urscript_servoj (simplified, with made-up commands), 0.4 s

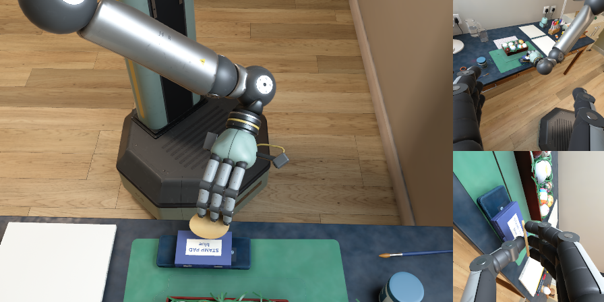R joints 39 36 -97 81 15 -99 127, 502 -368 749, 37 -80 -47, 19 -43 88, 0, tips 0 -12 143, 23 4 145, 0 5 146, -23 6 146. L joints 28 48 -26 118 -65 9 145, 469 68 1056, 11 -87 -49, -99 -15 5, 126, tips 0 76 145, 23 -74 147, 0 -74 147, -23 -74 147. Torso joints 803. Camera 781 -625 1418, -43 43 -79, 71 70 0
right: servoj([0.6835, 0.6237, -1.6898, 1.4168, 0.2700, -1.7245, 2.2083])
right: rq_move(255)
right: set_thumb([0.000, -0.012, 0.143])
right: set_index([0.023, 0.004, 0.145])
right: set_middle([0.000, 0.005, 0.146])
right: set_ring([-0.023, 0.006, 0.146])
left: servoj([0.4830, 0.8441, -0.4471, 2.0633, -1.1424, 0.1523, 2.5306])
left: rq_move(0)
left: set_thumb([0.000, 0.076, 0.145])
left: set_index([0.023, -0.074, 0.147])
left: set_middle([0.000, -0.074, 0.147])
left: set_ring([-0.023, -0.074, 0.147])
set_torso([0.803])

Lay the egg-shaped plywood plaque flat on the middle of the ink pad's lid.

right: servoj([0.6823, 0.6195, -1.6902, 1.4069, 0.2695, -1.7172, 2.2078])
right: set_thumb([0.000, -0.007, 0.141])
right: set_index([0.023, 0.001, 0.144])
right: set_middle([0.000, -0.001, 0.144])
right: set_ring([-0.023, 0.003, 0.144])
